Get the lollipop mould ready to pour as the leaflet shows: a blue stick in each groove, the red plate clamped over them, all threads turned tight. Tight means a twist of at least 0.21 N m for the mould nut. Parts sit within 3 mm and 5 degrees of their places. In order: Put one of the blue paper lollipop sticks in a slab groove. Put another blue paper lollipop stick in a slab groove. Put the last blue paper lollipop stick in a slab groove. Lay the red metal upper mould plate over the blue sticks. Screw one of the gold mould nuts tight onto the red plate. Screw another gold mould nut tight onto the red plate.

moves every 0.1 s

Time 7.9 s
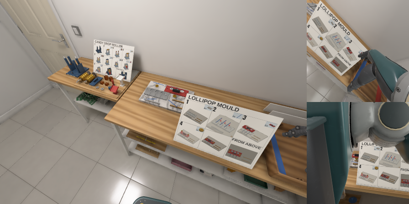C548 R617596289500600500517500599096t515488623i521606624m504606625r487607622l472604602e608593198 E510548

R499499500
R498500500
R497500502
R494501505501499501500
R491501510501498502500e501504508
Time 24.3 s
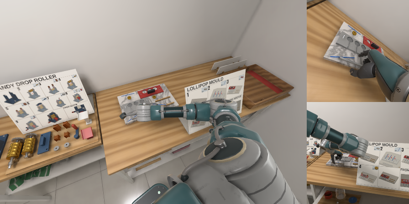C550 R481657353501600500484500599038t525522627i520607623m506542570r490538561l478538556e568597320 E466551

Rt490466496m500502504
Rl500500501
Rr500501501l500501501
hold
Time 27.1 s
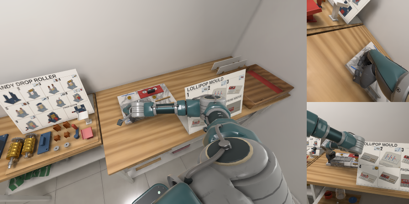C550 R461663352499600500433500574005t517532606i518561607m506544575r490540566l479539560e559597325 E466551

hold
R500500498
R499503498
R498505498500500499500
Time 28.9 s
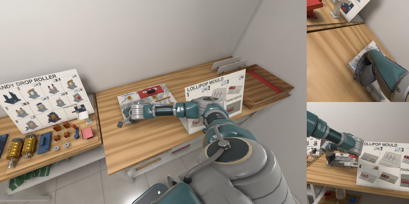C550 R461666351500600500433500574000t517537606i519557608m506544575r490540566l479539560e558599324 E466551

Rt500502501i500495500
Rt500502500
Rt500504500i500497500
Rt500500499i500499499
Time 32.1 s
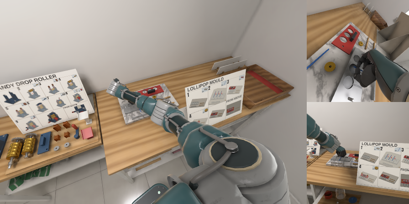C550 R469662381500600500593500536000t518538606i519553608m507545565r490541558l478541552e511603322 E466551

R500503497500505500500
R500504496
R500505497500502500500
R500504498
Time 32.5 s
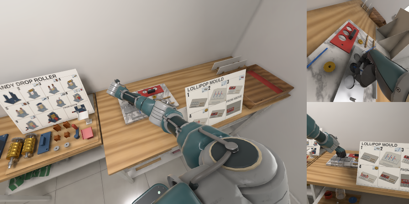C550 R469664381500600500595500531000t518538606i519553608m507545565r490541558l478541552e510603321 E466551

hold
R500500499
hold
hold
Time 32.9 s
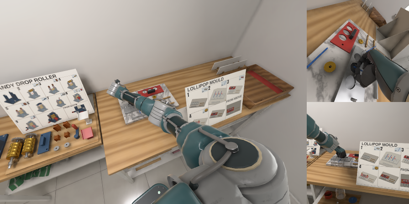C550 R469664381500600500595500531000t518538606i519553608m507545565r490541558l478541552e509603321 E466551

Rt500502499i500497498
Rt500501500i500499500
Rt500499500i500501500
Rt500498500i500502500
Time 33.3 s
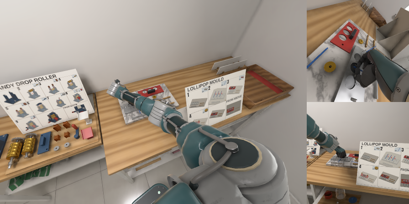C550 R469664381500600500595500531000t518538606i519553608m507545565r490541558l478541552e509603321 E466551

Rt500497500i500503500
Rt500494500i499508500m500499504r500500502l500500502
Rt500496500m500500506l500500503
Rm500500506r500499506l501498505
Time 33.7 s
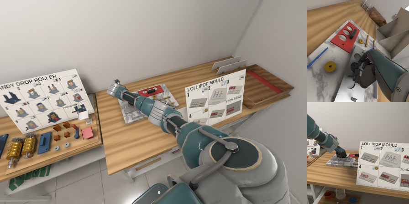C550 R469664381500600499595500531004t518533606i519559607m507544569r490541560l478541555e509603321 E466551

Rm500500505l500499503
Ri499503501m500499504r500499505
Rr500500502l500500502
Ri499504501r500500502
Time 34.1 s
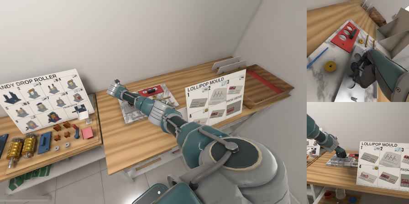C550 R469664381500600500595500531004t518533606i518560607m507543574r490540565l478540558e509603321 E466551

Ri499504501
hold
Ri499504501l501499501
R502495498
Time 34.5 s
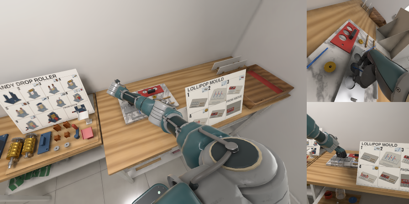C550 R469664381500600500595500531005t518533606i518562608m507543574r490540566l478539559e510603321 E466551

R502487498500498500500i499502501
R507479499500494500500i500499500
R519475499500488500500i500498500
R533478499500482500500
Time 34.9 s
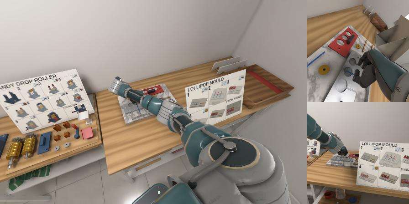C550 R473657381500600500592500539006t518532606i518563608m507543574r490540566l479539560e518604322 E466551

R544485500500476500500e569501505
R549494500499473500500
R551502499499472499500
R548508499499473500500
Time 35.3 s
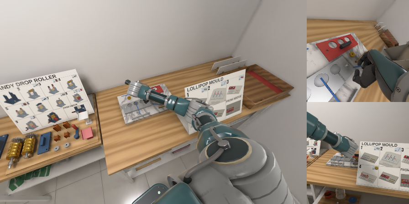C550 R492654382500600500572500569005t518532606i518562608m507543574r490540566l479539560e547604323 E466551

R543511499500476500500
R535514499500481500500
R522516499500488500500
R511514499500494500500
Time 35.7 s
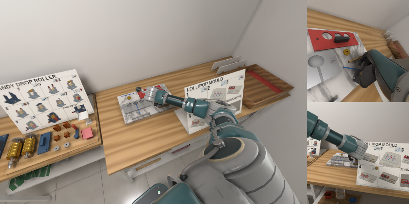C550 R506660382500600500550500587005t518532606i518562608m507543574r490540566l479539560e566600319 E466551

R503508499
hold
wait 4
R500499499
R500498500
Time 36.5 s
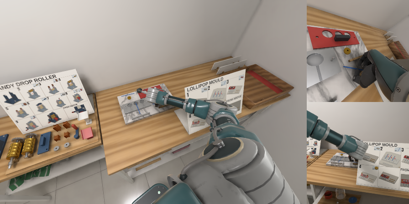C550 R508662382500600500548500587005t518532606i518562608m507543574r490540566l479539560e567600318 E466551

hold
R500499499
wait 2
R499500498
R499502498
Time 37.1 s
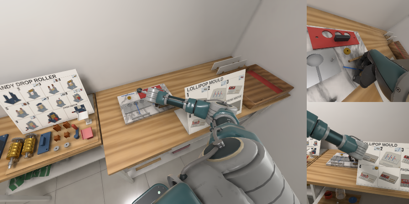C550 R507662382500600500548499587005t518532606i518562608m507543574r490540566l479539560e567600318 E466551

R499503498
R499503499500499501500
R499504499
R500504499500500500500
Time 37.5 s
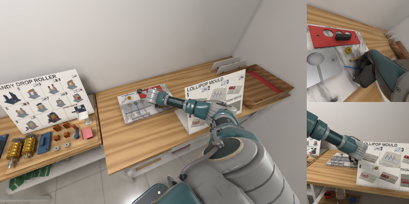C550 R507664383500600500548500588005t518532606i518562608m507543574r490540566l479539560e567601318 E466551

R500505498
R500505498e499499502
hold
R500500499
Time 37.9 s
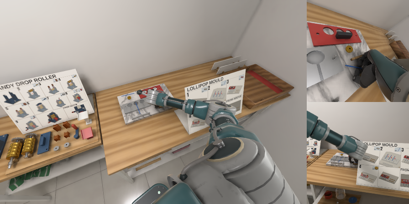C550 R507666382500600500548500588005t518532606i518562608m507543574r490540566l479539560e566600318 E466551

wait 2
Rt500503500i501495500
Rt500504500
Ri501494499
Ri501494500
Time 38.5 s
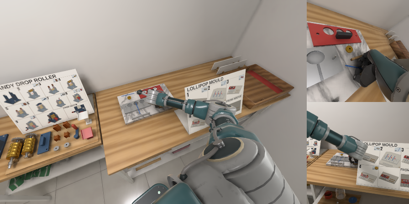C550 R507666382500600500548500588000t518536606i519557608m507543574r490540566l479539560e566600318 E466551

Rt500502500
Ri500495500
Rt500502500
Rt500499500i500499499
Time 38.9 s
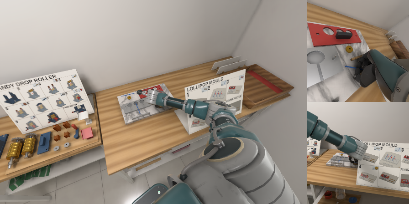C550 R507666382500600500548500588000t518537607i519552609m507543574r490540566l479539560e566600318 E466551

Rt500501498i501497498m500500499r500500498l500500499
Rt500502497i501496497m500500497r500500497l501500497
Rt501504498
Ri500497499m500500497r500500497l501501497
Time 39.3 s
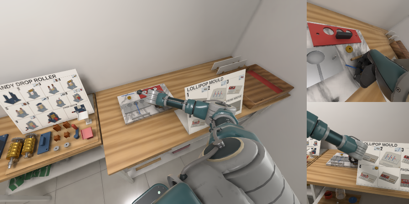C550 R507666382500600500548500588000t518537606i519551607m507543571r490540564l479539557e566600318 E466551

Rm500500497r500500497l501500497
Rm500500497
Rm500500497r500500497l500500498
R499496499
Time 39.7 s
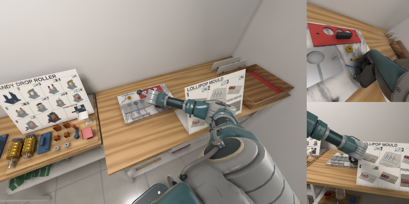C550 R507666382500600500548500588000t518537606i519551608m507544568r490540561l479539554e566600318 E466551

R497487499500502500500m500500497r500501498l500501499
R493477498500507500500
R484472497500514500500
R475474496500522500500i501496498m500501499r500501499l500501499
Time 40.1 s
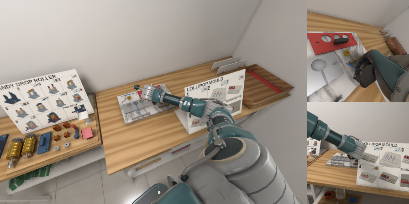C550 R503656382499600500560500580000t518537606i519551608m507544565r490540559l479540553e563600320 E466551

R468481495500528500500
R465489494501532499500
R464497494501533499500t500504498r500501499
R467504495501532499500e439504503
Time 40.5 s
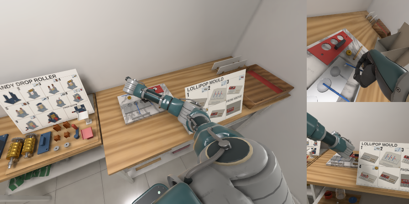C550 R489653380500600500589500546000t518537606i520551608m507545565r490542558l478541552e541606323 E466551

R472512495500527500500
R480517496500520500500
R488520497500512500500
R495517498501505500500
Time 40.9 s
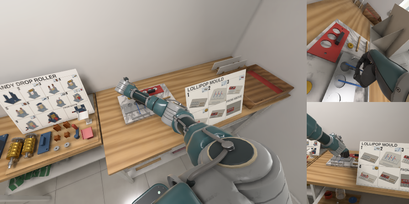C550 R482661379500600499598500522000t518537606i520551608m507545565r490542558l478541552e523606322 E466551

R499509498501501500500
hold
hold
hold
R500500499502498501500
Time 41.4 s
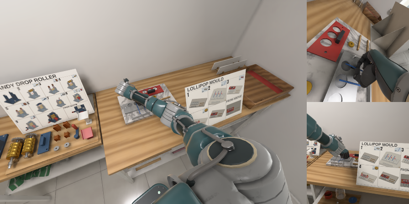C550 R482662379500600500598500522000t518537606i520551608m507545565r490542558l478541552e522607321 E466551

R500500499504497501500
R500501498506496502500
R500501498506495502500
R500502498506495502500
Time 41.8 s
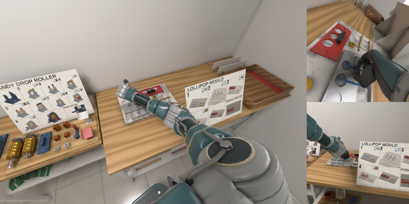C550 R482663379497600507596501527000t518537606i520551608m507545565r490542558l478541552e526609320 E466551

R500501498506495502500
R500501498506495502500
R500502498506495502500
hold
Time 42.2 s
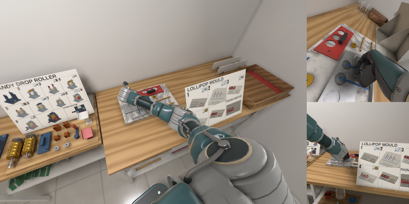C550 R482664379494599515594501534000t518537606i520551608m507545565r490542558l478541552e531611318 E466551

R500501498502499501500
hold
hold
hold
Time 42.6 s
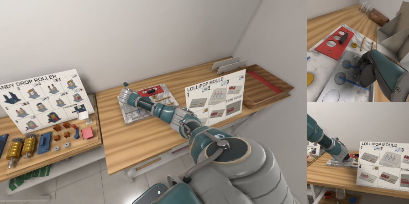C550 R482664379493598517594501534000t518537606i520551608m507545565r490542558l478541552e532611318 E466551

Rt500502499i500498498
Rt500501500i500499500
Rt500499500i500501500
Rt500498500i500502500
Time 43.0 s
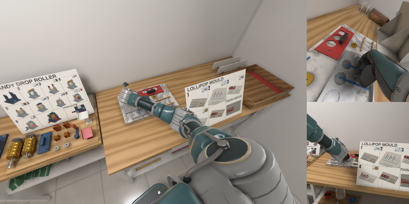C550 R482664379493598517594501534000t518537606i519551608m507545565r490542558l478541552e532611318 E466551

Rt500497500i500503500
Rt500493502i499509500m500499503r500500502l500500502
Rt500495500i499509500m500499506r500497503l500500503
Rt500497500m499499507r500498506l500499503
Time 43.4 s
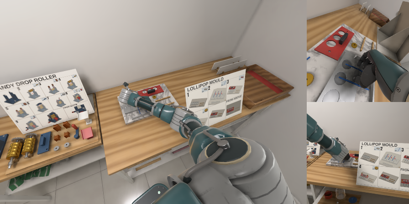C550 R482664379493598517594501534005t518532607i519559608m507544568r490541559l478541554e532611318 E466551

Rm499500506r500499505
Rt500501500l500500502
Rr500500502l500500502
Rm500500501r500500502
Rl500500502
Rl501499502
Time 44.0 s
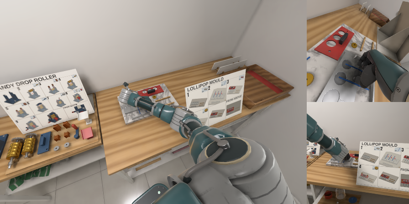C550 R482664379493598517594501534006t518532606i518562608m506543574r490540566l478540558e532611318 E466551

hold
R499495499500498500500
R497485501499495499500
R494476506499490499500
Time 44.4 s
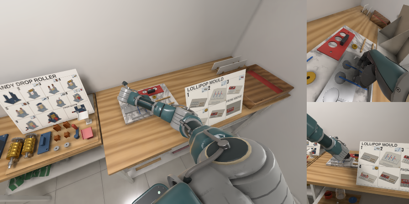C550 R481660380493599516592501539005t518532606i518562608m506543574r490540566l479539559e532611319 E466551

R490475513498481499500e506485514
R485479518497473498500e508482516
R482484522497467497500
R480489524497464497500
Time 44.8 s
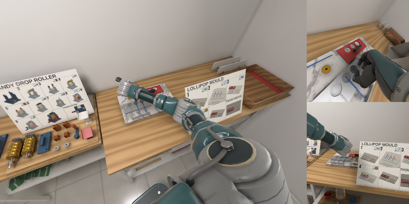C550 R475652388491599508569500572005t518532606i518562608m506543574r490540566l479539559e535604324 E466551

R480493525497463497500
R480497524497463497500
R480501524498463496500
R480504524500463496500e495487508
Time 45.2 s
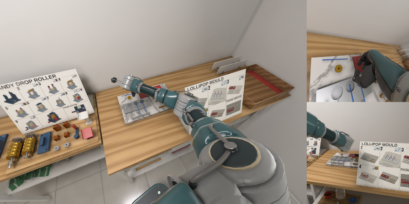C550 R466652398495600500523501597005t518532606i518562608m506543574r490540566l479539559e535599328 E466551

R479508523500464497500e492487508
R481511522500466497500
R483514518501470497500
R487516514501476498500
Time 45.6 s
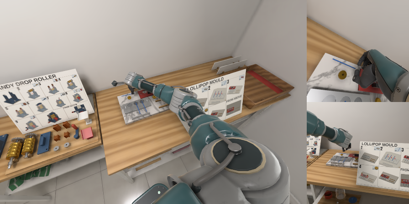C550 R458657406500600499477501597005t518532606i518562608m506543574r490540566l479539559e530594331 E466551

R492520508501485499500
R497518503501492500500
R499511499
hold
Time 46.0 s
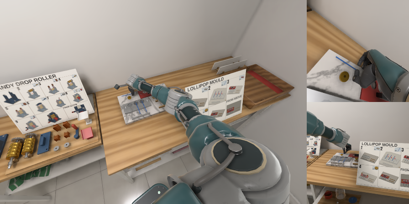C550 R457663408500600500467501594005t518532606i518562608m506543574r490540566l479539559e525595330 E466551

hold
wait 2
R500500498
R500502497
R500504497501501500500
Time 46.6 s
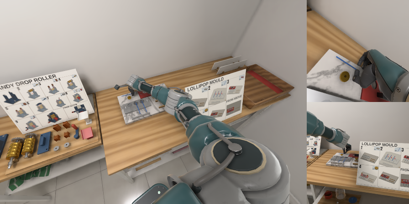C550 R457664408500600500467500594005t518532606i518562608m506543574r490540566l479539559e525595330 E466551

R500505498
R500505498
R500505498
R500505498
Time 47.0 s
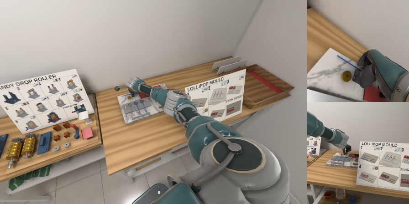C550 R457667408500600500468500595005t518532606i518562608m506543574r490540566l479539559e524596329 E466551

R501503498
R501501498
Ri499500500
hold
Rt500501500i500499500
Rt500505500i501496500
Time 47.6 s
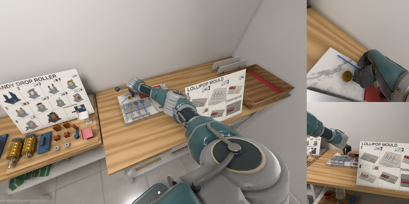C550 R457667408500600501468499595005t518532606i518562607m506543574r490540566l479539559e524596329 E466551

hold
Ri500495500
Ri500496500
Ri500496500
Rt500501500i501495500
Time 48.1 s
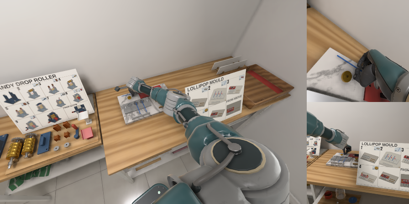C550 R457667408500600501468499595000t518537606i518557608m506543574r490540566l479539559e524596329 E466551

Rt500502500
Rt500503500i501495500
Rt500504500i500496500
Rt500504500
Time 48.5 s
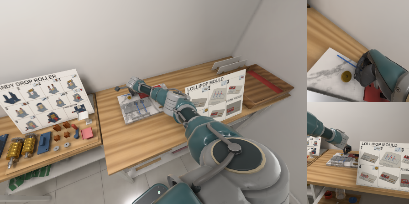C550 R457667409500600501468499595000t518539607i519554608m506543574r490540566l479539559e524596329 E466551

R500501497t500500499i500499499
Rt501503497i501496497m500500498r500501498l500500498
Rm500500497r500500497
Rm500500497l501500497
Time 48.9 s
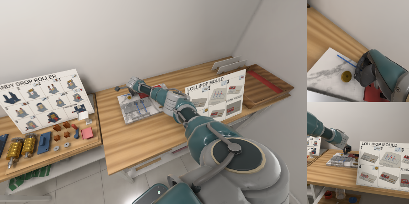C550 R457667409500600501468499595000t518539606i519554607m506543572r490540564l479539558e524596329 E466551

R500499497m500500497r500500497
R500491496i500496499m500500497r500500497l500500498
R500481495500502500500m500500497l500500498
R502475488500510500500t500504498m500500497r500500497l500500498
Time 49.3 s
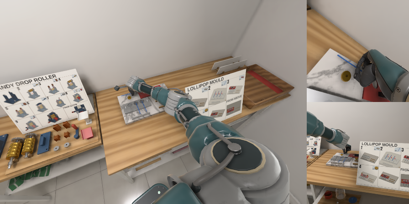C550 R457664408500600501469500595000t518539606i519553608m506543568r491540561l479539555e526596330 E466551

R502477477499519500500
R504481468500527500500m500500497r499501498l500501498
R504485462500532500500
R505489459500535500500
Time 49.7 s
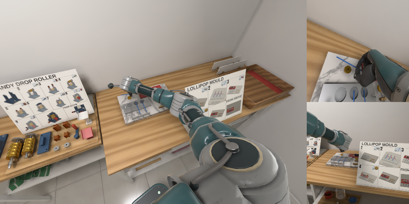C550 R459656397500600500503500600000t518539606i519553608m506543565r490541559l479540553e531598328 E466551

R505492458500537500500i501497498m500501499r500501499l500501499e488509493
R506495458500537499500
R506496458500537499500
R505499458499537499500
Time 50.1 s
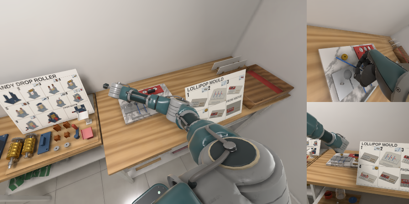C550 R462653382499600501547500588000t518539606i519553608m506544564r490541558l478541552e526603325 E466551

R505501458499536499500
R504503466500529499500
R501503476500520500500e492495503
R502504482500516500500e500474522
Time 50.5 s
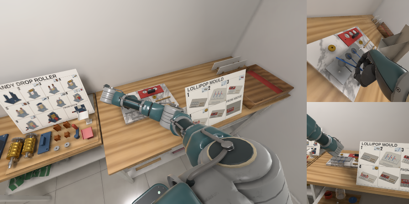C550 R464654368500600500581500559000t518539606i519553608m506544564r490541558l478541552e521607321 E466551

R505504485500515500500e502470524
R506508487499513499500e499483512
R503512488499510500500e495497501
R500510492
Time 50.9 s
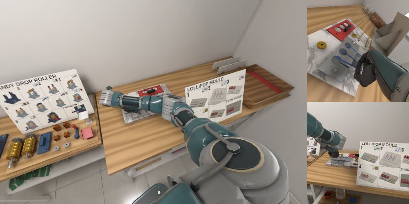C550 R466658362500600500591500541000t518539606i519553608m506544564r490541558l478541552e521600326 E466551

R500504496499502500500
hold
hold
hold
